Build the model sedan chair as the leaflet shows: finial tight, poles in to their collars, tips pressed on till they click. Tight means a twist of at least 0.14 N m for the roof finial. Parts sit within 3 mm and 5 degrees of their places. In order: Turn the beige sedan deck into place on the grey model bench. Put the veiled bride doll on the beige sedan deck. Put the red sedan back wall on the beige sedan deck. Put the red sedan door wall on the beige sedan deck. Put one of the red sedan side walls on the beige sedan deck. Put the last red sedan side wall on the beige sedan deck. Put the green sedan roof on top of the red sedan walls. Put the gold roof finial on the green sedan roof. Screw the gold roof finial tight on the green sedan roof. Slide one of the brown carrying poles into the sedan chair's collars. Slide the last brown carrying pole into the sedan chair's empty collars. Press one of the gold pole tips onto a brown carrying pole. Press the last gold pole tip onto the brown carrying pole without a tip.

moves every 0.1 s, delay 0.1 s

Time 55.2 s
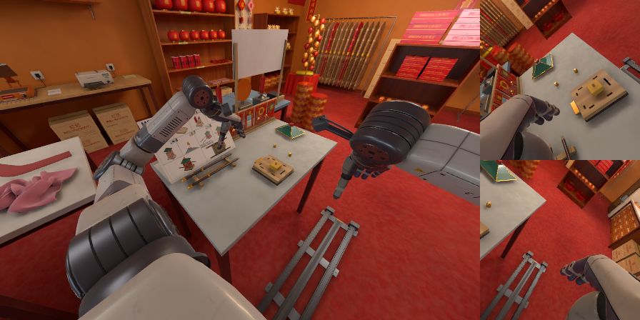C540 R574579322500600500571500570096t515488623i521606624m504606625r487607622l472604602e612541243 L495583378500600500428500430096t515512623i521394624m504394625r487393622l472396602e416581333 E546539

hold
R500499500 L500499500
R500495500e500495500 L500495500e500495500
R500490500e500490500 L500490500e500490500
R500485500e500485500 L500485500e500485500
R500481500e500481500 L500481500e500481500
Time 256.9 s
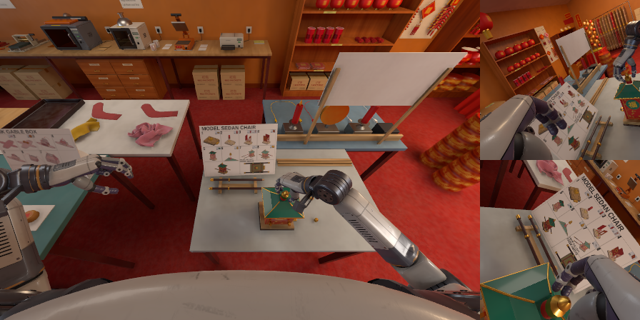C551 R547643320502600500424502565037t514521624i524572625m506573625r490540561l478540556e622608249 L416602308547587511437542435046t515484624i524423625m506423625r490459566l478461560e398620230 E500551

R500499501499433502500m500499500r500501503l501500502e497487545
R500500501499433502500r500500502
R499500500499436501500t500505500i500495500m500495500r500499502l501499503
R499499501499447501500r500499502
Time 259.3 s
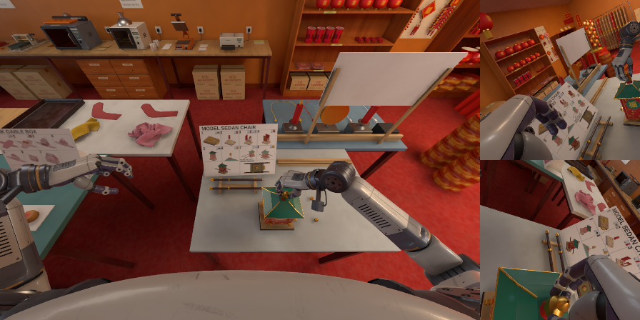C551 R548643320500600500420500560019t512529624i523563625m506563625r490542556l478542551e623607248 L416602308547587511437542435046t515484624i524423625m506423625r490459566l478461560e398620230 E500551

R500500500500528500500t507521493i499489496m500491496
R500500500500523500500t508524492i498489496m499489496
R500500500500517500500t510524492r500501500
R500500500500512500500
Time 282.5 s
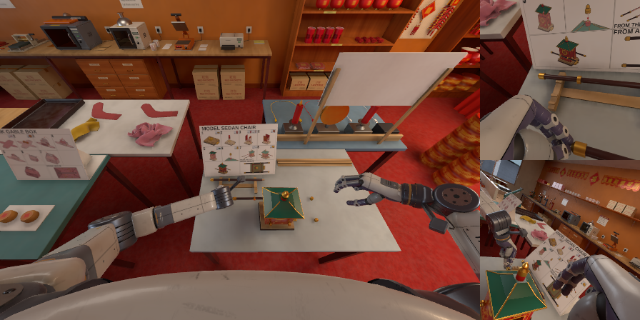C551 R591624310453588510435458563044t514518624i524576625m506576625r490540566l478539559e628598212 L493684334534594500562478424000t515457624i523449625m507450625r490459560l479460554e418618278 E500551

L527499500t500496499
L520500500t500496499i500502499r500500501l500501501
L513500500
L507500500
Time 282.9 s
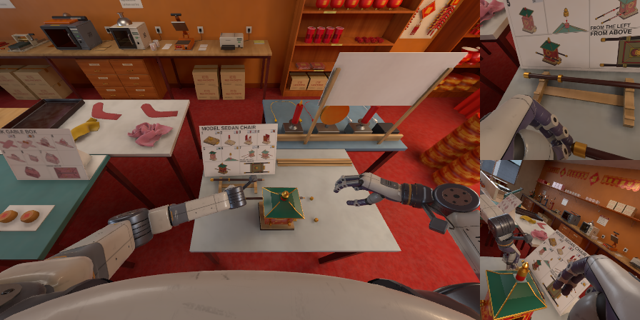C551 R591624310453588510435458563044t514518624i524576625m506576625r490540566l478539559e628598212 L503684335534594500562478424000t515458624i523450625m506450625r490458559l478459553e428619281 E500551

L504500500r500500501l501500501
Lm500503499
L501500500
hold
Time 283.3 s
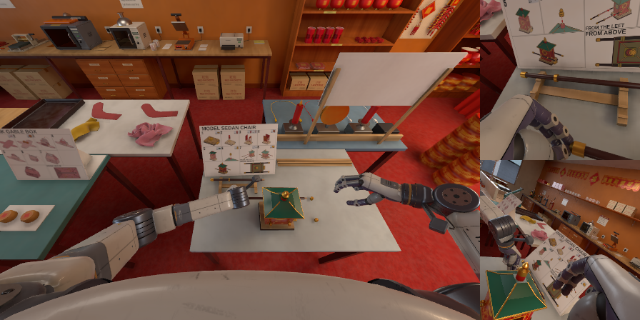C551 R592624310453588510435458563044t514518624i524576625m506576625r490540566l478539559e628598212 L505684335534594501562478424000t515458624i524449625m506450625r490458560l479460555e430620281 E500551

hold
L495498500t501498499i499501499m500501499
L489496501500501500500t500504500i500495500m501494500r500500502l500500502
L482490508500505502500t500511500i500491500m500487500r500500503l500500503
L480486517500509505500t500513501i501488501m500487501r500499503
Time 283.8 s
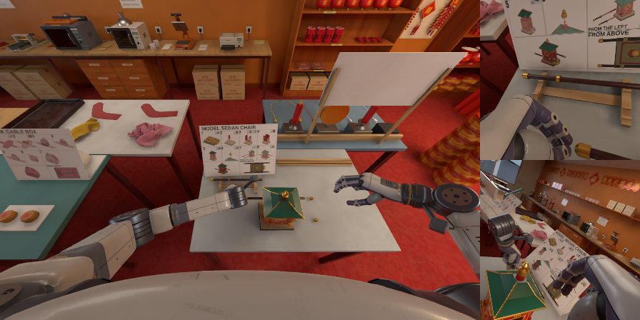C551 R591624310453588510435458563044t514518624i524576625m506576625r490540566l478539559e628598212 L503683335534594500561478424000t515459624i524447625m506448625r490458561l479460556e427619281 E500551

L483488530501516508500i500490500m500490500r500500502e490480521
L491495539502521510500t500505500m500495500r500500502l500500502e499478526
L497502547503526512500e509478529
L501506550504528514500r500501501l500501501e517480527
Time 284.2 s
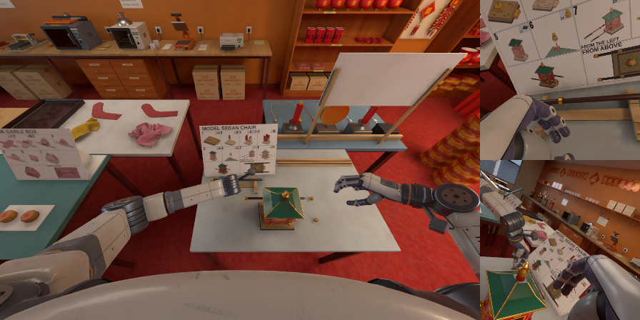C551 R592624310453588510435458563044t514518624i524576625m506576625r490540566l478539559e628598212 L497680349520598495540487409021t515471624i524436625m506435625r490458565l478460559e425611290 E500551

L502508549506528513500r500501501e520483524
L502510545506526511500l500501501e521486519
L501512536506521509500r500501501e519491513
L500513526505515506500
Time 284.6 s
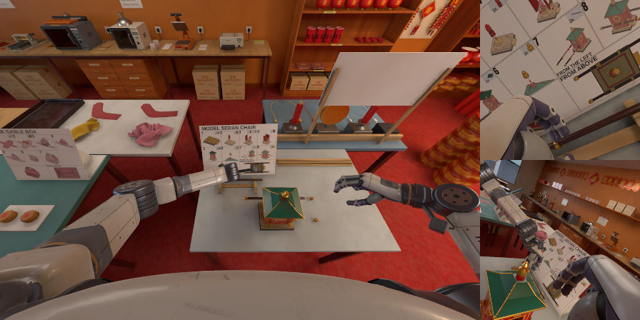C551 R591624310453588510435458563044t514518624i524576625m506576625r490540566l478539559e628598212 L496683365504600497511496401021t515471624i524435625m506435625r490459566l478461559e431606297 E500551

L500513513503508503500
L500510505
L500507500
L500503500500500500500
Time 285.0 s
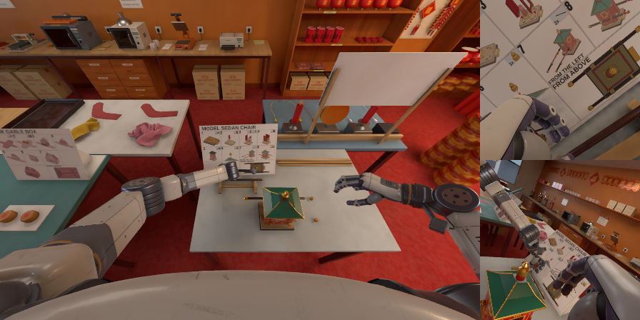C551 R591624310453588510435458563044t514518624i524576625m506576625r490540566l478539559e628598212 L496687370500600500501500400021t515471624i524435625m506435625r490460566l478461560e436605299 E500551

hold
hold
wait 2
L500508500501500500500
L499517500
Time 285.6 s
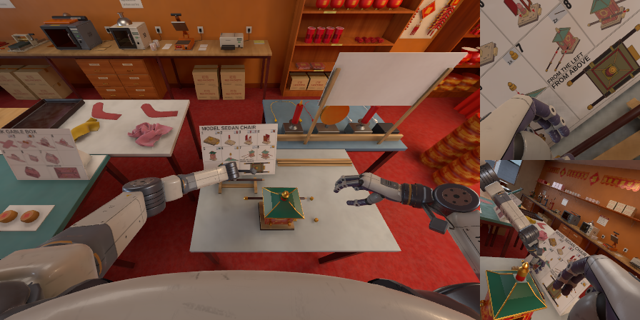C551 R591624310453588510435458563044t514518624i524576625m506576625r490540566l478539559e628598212 L496688370500600500501500400021t515471624i524435625m506435625r490460566l478461560e436605298 E500551

L499521499
L499517500
L500511500
L500506500
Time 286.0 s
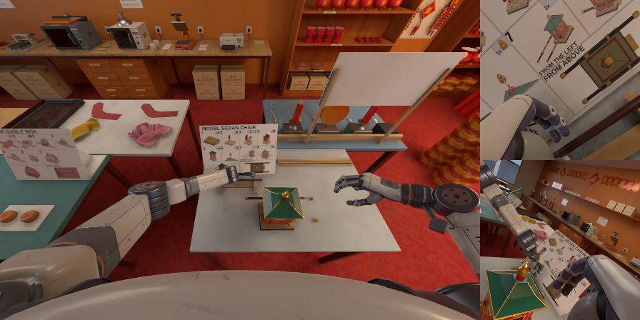C551 R591624310453588510435458563044t514518624i524576625m506576625r490540566l478539559e628598212 L496694370500600500501500400021t515471624i524435625m506435625r490460566l478461560e440608297 E500551

L500503500
L500501500
hold
Lt500496500i500504500m500505500
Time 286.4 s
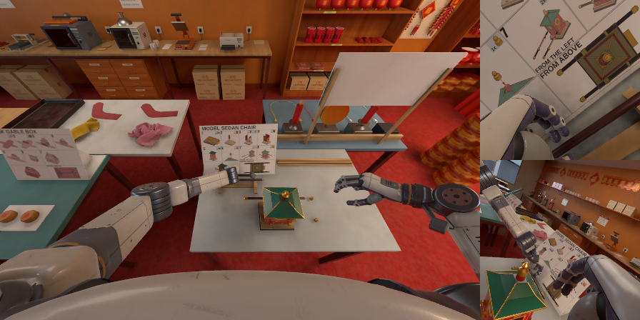C551 R591624310453588510435458563044t514518624i524576625m506576625r490540566l478539559e628598212 L496696370500600500501500400021t515471624i524435625m506435625r490460566l478461560e441609297 E500551

hold
Lt500496500i500504500m500505500
Lt500496500i500504500m500505500
Lt500496500i500504500m500505500
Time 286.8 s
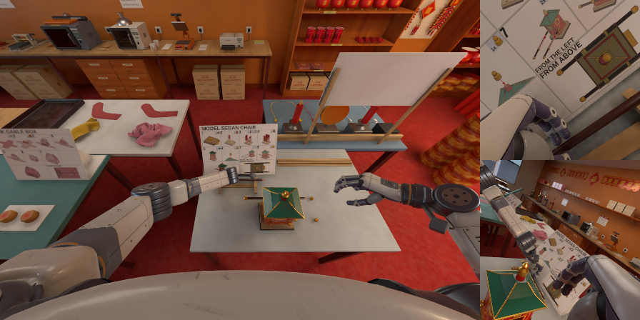C551 R591624310453588510435458563044t514518624i524576625m506576625r490540566l478539559e628598212 L496696370500600500501500400013t515467624i524439625m506440625r490460566l478461560e441609297 E500551

Lt500496500i500504500m500506500
Lt500501500i500505500m500500499
Lt500496499i500501500m500502499l501500499
Lt501491497i499502499m500504498r500500498l501500498
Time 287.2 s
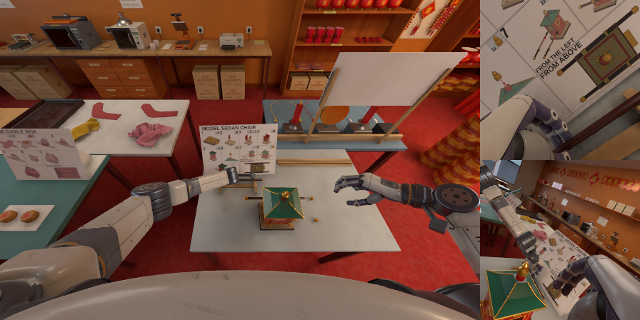C551 R591624310453588510435458563044t514518624i524576625m506576625r490540566l478539559e628598212 L496696370500600500501500400010t515468625i524443626m506443626r490460566l478461560e441609297 E500551

Lt501488496m500505498r500500497l501500497
Lt501489497i499504499m499506498
Li499505498r500500497l501500497
Lr500500497
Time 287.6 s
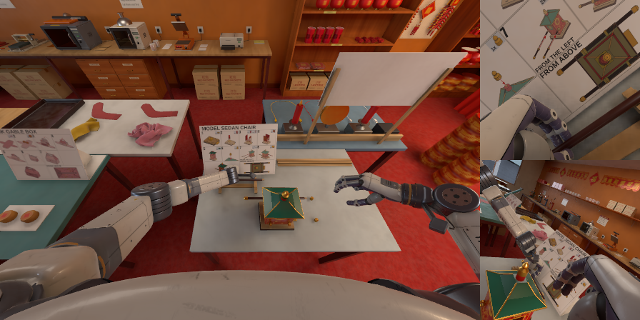C551 R591624310453588510435458563044t514518624i524576625m506576625r490540566l478539559e628598212 L496696370500600500501500400008t515465624i524442626m506443626r490460563l479461557e441609296 E500551

Lm500506497l501500498
Li500504499r500500497l500500498
hold
L500497500r500500497l500500498
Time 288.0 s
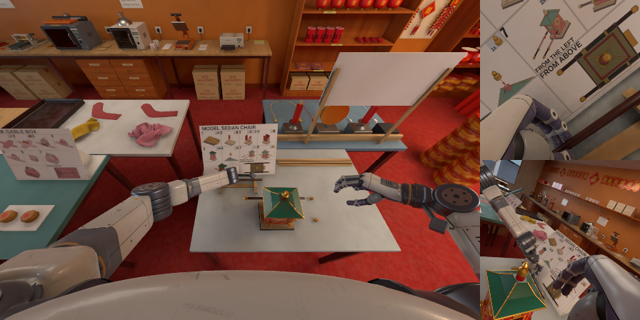C551 R591624310453588510435458563044t514518624i524576625m506576625r490540566l478539559e628598212 L496696370500600500501500400008t515466624i524443625m506443625r491460560l479461554e441609297 E500551

L500491500
L499479496e484492505
L497462490498500500500r499499499l500499499e471486507
L494448483497500500500e461482507
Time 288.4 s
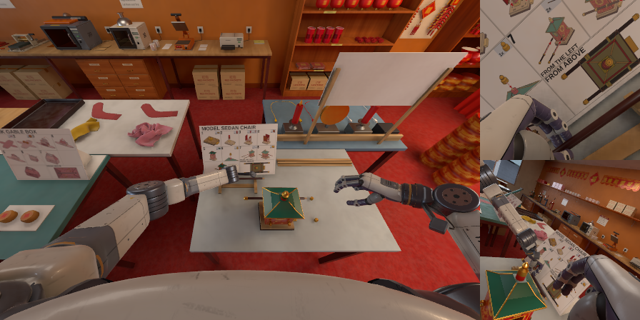C551 R591624310453588510435458563044t514518624i524576625m506576625r490540566l478539559e628598212 L496691369500600500501500400008t515466624i524443625m506443625r491460558l479461553e438608297 E500551

L492440477496500500500e458480505
L491438471495500500500t500490497r500499499l500499499e460479504
L490438467494500500500e463478502
L488443462494500500500e466480499
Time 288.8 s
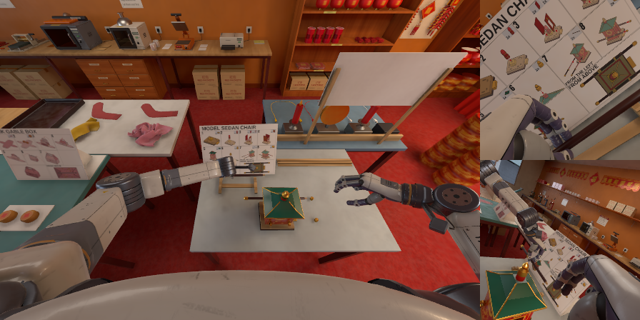C551 R592624310453588510435458563044t514518624i524576625m506576625r490540566l478539559e628598212 L493668360500600496501496400008t515466624i524443625m506443625r490459557l479459552e423600299 E500551

L486450456494500500500r500498499l500499499e467483495
L484462447494500501500e468488490
L481472441494500501500e468492486
L480483436494500500500e469496482
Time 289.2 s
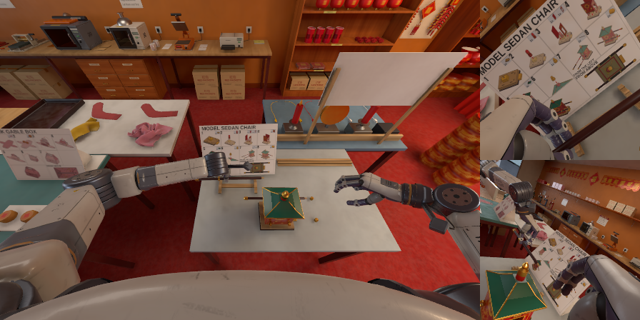C551 R591624310453588510435458563044t514518624i524576625m506576625r490540566l478539559e628598212 L487650342500599489501489401007t515466624i524443625m506443625r490457556l478458551e409594297 E500551

L478491433494500500500e470499478
L480496436494500500500e473501477
L481499441495500500500e477502477
L485501453496500500500e483502482
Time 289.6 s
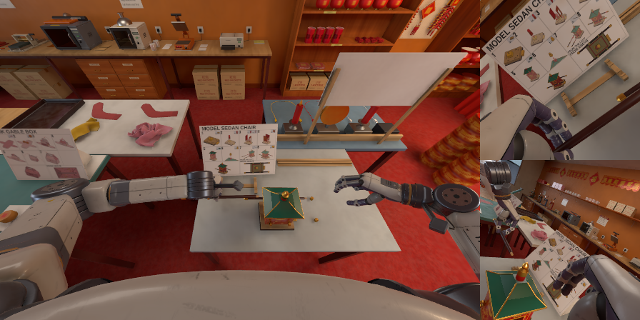C551 R591624310453588510435458563044t514518624i524576625m506576625r490540566l478539559e628598212 L480647317500599483501483401007t515466624i524443625m506443625r490457556l478458551e398593289 E500551

L490501467497500501500
L495500481
L498500492
L500500498499501500500
